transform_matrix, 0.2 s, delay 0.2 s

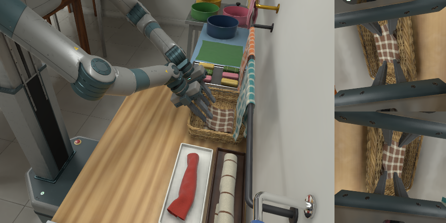R 751 20 878, 67 5 -74, 74 0 67, 22. L 750 128 879, 67 -5 -74, -74 0 -67, 22. Base. Camera 766 -798 1616, -17 73 -67, 97 25 3
right matrix: -0.034 0.743 0.669 0.751 0.999 -0.002 0.053 0.020 0.041 0.670 -0.742 0.878; gripper: 0.022
left matrix: -0.032 -0.742 0.670 0.750 -0.999 -0.002 -0.050 0.128 0.038 -0.670 -0.741 0.879; gripper: 0.022
base: 0.000 0.000 0.000

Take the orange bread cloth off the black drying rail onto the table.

right matrix: -0.033 0.743 0.669 0.734 0.999 -0.003 0.052 0.018 0.041 0.670 -0.742 0.903
left matrix: -0.032 -0.742 0.670 0.734 -0.999 -0.002 -0.049 0.129 0.038 -0.671 -0.741 0.903
